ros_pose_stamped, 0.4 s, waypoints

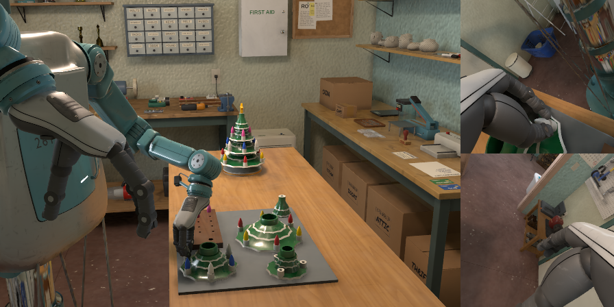R 429 -371 413, 0 0 -100, 100 0 0, 96, tips 15 -12 123, 21 106 124, 4 106 125. L 277 246 45, 2 1 -100, 8 100 1, 5, tips 16 -36 124, 24 -56 125, 7 -56 126. Base. Camera 707 -797 619, -28 92 -28, 96 28 -2
right_pose: {position: {x: 0.4288, y: -0.3708, z: 0.4130}, orientation: {x: 0.707, y: 0.708, z: 0.000, w: 0.000}}
right_gripper: {position: 0.0960}
right_thumb: {thumb_x: 0.0150, thumb_y: -0.0120, thumb_z: 0.1231}
right_index: {index_x: 0.0212, index_y: 0.1056, index_z: 0.1243}
right_middle: {middle_x: 0.0040, middle_y: 0.1063, middle_z: 0.1253}
left_pose: {position: {x: 0.2767, y: 0.2458, z: 0.0450}, orientation: {x: 0.038, y: 0.999, z: 0.007, w: 0.008}}
left_gripper: {position: 0.0050}
left_thumb: {thumb_x: 0.0158, thumb_y: -0.0361, thumb_z: 0.1244}
left_index: {index_x: 0.0239, index_y: -0.0556, index_z: 0.1253}
left_middle: {middle_x: 0.0068, middle_y: -0.0565, middle_z: 0.1257}
base: {forward: 0.0000, left: 0.0000, turn_left: 0.000}

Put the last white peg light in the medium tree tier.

right_pose: {position: {x: 0.4293, y: -0.3709, z: 0.4130}, orientation: {x: 0.707, y: 0.707, z: 0.000, w: 0.000}}
left_pose: {position: {x: 0.2765, y: 0.2464, z: 0.0449}, orientation: {x: 0.038, y: 0.999, z: 0.007, w: 0.008}}
left_gripper: {position: 0.0107}
left_thumb: {thumb_x: 0.0163, thumb_y: -0.0329, thumb_z: 0.1247}
left_index: {index_x: 0.0241, index_y: -0.0590, index_z: 0.1255}
left_middle: {middle_x: 0.0067, middle_y: -0.0600, middle_z: 0.1261}
base: {forward: 0.0002, left: -0.0007, turn_left: 0.000}
